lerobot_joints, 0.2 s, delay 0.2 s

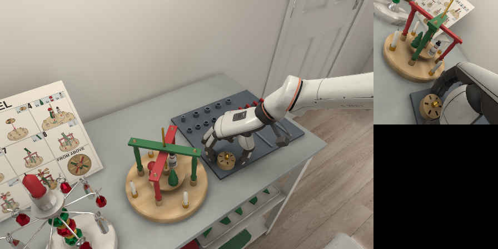R joints 10 -1 128 37 45 -97, 525 38 44, 0 0 -100, 76 65 0, 70, tips 21 21 177, 34 112 178, 9 112 178, -14 57 93, -30 55 84. Torso joints 395. Base. Camera 188 417 644, 61 -40 -68, -55 -84 1
{"j1.pos": 9.8, "j2.pos": -1.2, "j3.pos": 128.0, "j4.pos": 36.8, "j5.pos": 44.7, "j6.pos": -97.3, "grip.pos": 51, "thumb_x.pos": 20.9, "thumb_y.pos": 20.6, "thumb_z.pos": 176.5, "index_x.pos": 33.8, "index_y.pos": 111.8, "index_z.pos": 178.1, "middle_x.pos": 8.6, "middle_y.pos": 112.1, "middle_z.pos": 177.8, "ring_x.pos": -14.2, "ring_y.pos": 57.1, "ring_z.pos": 93.5, "little_x.pos": -30.3, "little_y.pos": 55.2, "little_z.pos": 84.3, "t1.pos": 394.6, "forward.pos": 0.0, "left.pos": 0.0, "turn_left.pos": 0.0}

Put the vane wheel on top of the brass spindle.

{"j1.pos": 9.8, "j2.pos": -0.6, "j3.pos": 128.4, "j4.pos": 37.9, "j5.pos": 43.9, "j6.pos": -98.2, "grip.pos": 50, "thumb_x.pos": 21.0, "thumb_y.pos": 23.2, "thumb_z.pos": 176.5, "index_x.pos": 33.8, "index_y.pos": 109.4, "index_z.pos": 178.1, "middle_x.pos": 8.6, "middle_y.pos": 109.7, "middle_z.pos": 177.8, "ring_x.pos": -14.3, "ring_y.pos": 57.3, "ring_z.pos": 93.2, "little_x.pos": -29.8, "little_y.pos": 55.9, "little_z.pos": 83.6, "t1.pos": 394.6, "forward.pos": 0.0, "left.pos": 0.0, "turn_left.pos": 0.0}
